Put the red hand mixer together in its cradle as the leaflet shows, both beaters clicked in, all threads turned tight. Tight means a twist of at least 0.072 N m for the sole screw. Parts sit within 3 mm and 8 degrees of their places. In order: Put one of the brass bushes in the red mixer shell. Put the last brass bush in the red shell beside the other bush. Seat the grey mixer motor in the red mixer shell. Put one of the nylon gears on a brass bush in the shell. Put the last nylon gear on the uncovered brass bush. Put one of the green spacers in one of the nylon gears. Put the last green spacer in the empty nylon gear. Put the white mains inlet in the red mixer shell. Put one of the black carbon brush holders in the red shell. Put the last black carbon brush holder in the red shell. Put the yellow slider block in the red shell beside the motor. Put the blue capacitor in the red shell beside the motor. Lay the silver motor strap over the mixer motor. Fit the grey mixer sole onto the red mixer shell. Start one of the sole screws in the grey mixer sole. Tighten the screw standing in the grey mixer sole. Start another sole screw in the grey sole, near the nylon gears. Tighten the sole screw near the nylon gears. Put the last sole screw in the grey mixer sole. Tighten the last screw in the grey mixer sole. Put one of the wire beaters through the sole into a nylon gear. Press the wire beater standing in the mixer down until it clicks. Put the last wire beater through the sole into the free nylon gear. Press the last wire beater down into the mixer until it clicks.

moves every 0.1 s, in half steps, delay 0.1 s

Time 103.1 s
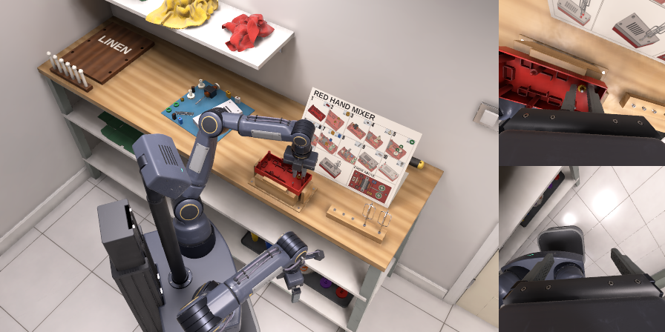C552 R522857413500600500530500405110e461800364 L536849513500600500594500466021e463804537

L495470503
L488472508
L476474516500502500500
L462474527
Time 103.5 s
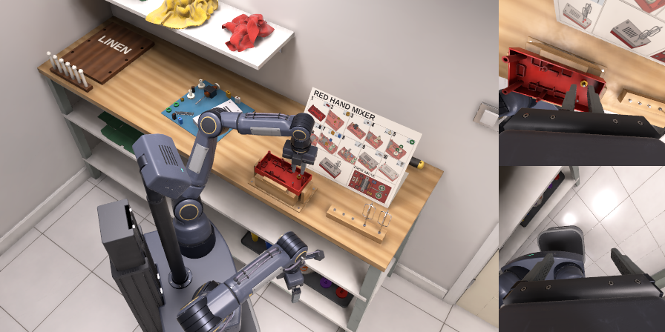C552 R522857413500600500530500405110e461800364 L534843515500600500594500466021e461803537

L442474543500502500500
L423474560500502500500
L410478570500504500500
L406484573500504502500
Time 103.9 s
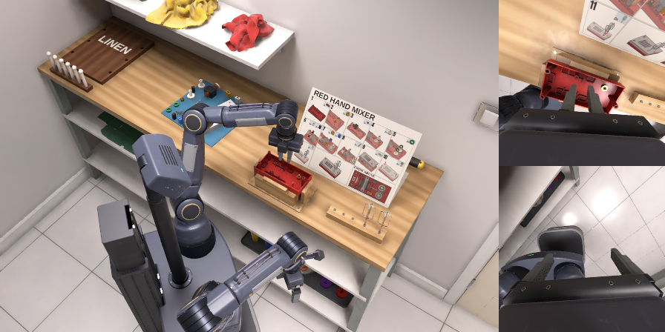C552 R522857413500600500530500405110e461800364 L518838528501600500593499464021e443798537

L407488575500504502503
L405492577502506500500
L405494575502506500500
L405496575500506500500
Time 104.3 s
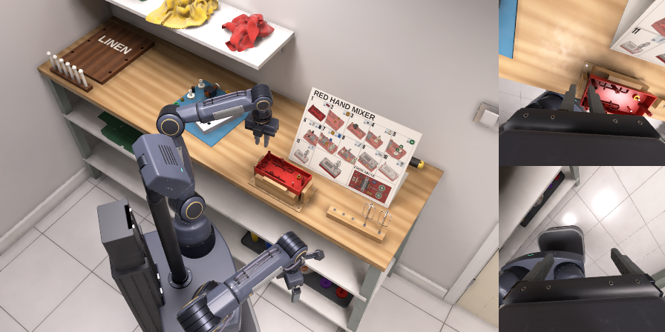C552 R522857413500600500530500405110e461800364 L498836544500600500592500460024e423795528

L409498575500506502500
L407500577502506502500
L406502579502506500500
L406504581500506500500e487494463
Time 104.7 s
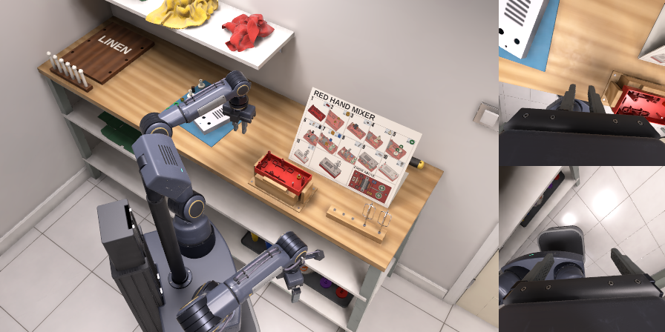C552 R522857413500600500530500405110e461800364 L480836559500600500590500457024e416794520

L408506579500506500500
L411508578502506500500
L410510580502508502500
L412512580502508502500
